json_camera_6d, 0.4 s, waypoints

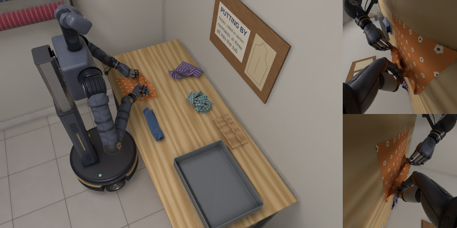R -167 -137 1833, 78 1 62, -43 -72 55, 0, tips 15 45 125, 22 50 126, 6 51 127, -12 47 122, -28 49 109. L -253 -283 1943, 78 2 63, -42 -72 55, 0, tips 16 -47 121, 22 -60 125, 4 -60 125, -12 -55 122, -28 -57 109. Base. Camera 1414, 1 -61 -79
{"right": {"position": [-0.167, -0.137, 1.833], "rotation": [-0.458, 0.692, 0.558, -0.425, -0.721, 0.547], "gripper": 0.000, "thumb": [0.015, 0.045, 0.125], "index": [0.022, 0.050, 0.126], "middle": [0.006, 0.051, 0.127], "ring": [-0.012, 0.047, 0.122], "little": [-0.028, 0.049, 0.109]}, "left": {"position": [-0.253, -0.283, 1.943], "rotation": [-0.462, 0.691, 0.556, -0.424, -0.722, 0.546], "gripper": 0.000, "thumb": [0.016, -0.047, 0.121], "index": [0.022, -0.060, 0.125], "middle": [0.004, -0.060, 0.125], "ring": [-0.012, -0.055, 0.122], "little": [-0.028, -0.057, 0.109]}, "base": [0.000, 0.000, 0.000]}

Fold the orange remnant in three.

{"right": {"position": [-0.170, -0.136, 1.830], "rotation": [-0.438, 0.694, 0.572, -0.425, -0.720, 0.548], "gripper": 0.000, "thumb": [0.017, 0.059, 0.118], "index": [0.021, 0.046, 0.123], "middle": [0.005, 0.051, 0.124], "ring": [-0.013, 0.056, 0.123], "little": [-0.031, 0.059, 0.111]}, "left": {"position": [-0.257, -0.284, 1.942], "rotation": [-0.432, 0.693, 0.577, -0.424, -0.721, 0.548], "gripper": 0.000, "thumb": [0.017, -0.052, 0.118], "index": [0.021, -0.054, 0.123], "middle": [0.004, -0.060, 0.124], "ring": [-0.013, -0.063, 0.122], "little": [-0.029, -0.065, 0.110]}, "base": [0.000, 0.000, 0.000]}
